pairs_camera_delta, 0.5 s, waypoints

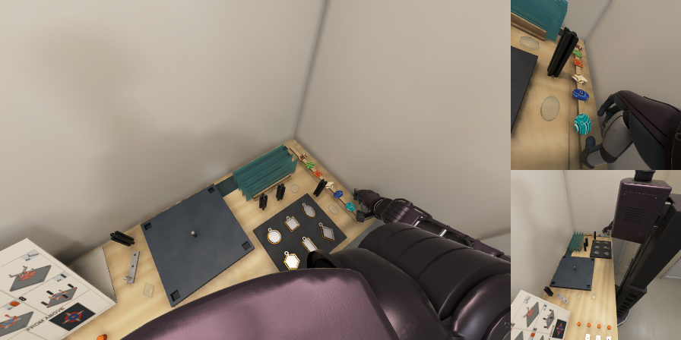R 359 129 711, 0 53 85, 5 -85 53, 24, tips 13 14 90, 14 64 92, 6 36 63, -8 34 56, -18 33 50. Base. Camera 1555, 0 -53 -85

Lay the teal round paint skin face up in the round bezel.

position x=-10 y=+8 z=+24 rotation rx=+0.0 ry=+0.0 rz=-0.1 grip=+1 thumb thumb_x=+0 thumb_y=-1 thumb_z=+1 index index_x=+0 index_y=+0 index_z=+0 middle middle_x=+0 middle_y=+0 middle_z=+0 ring ring_x=+0 ring_y=+0 ring_z=+0 little little_x=+0 little_y=+0 little_z=-1 | base forward=+0 left=+0 turn_left=+0.0
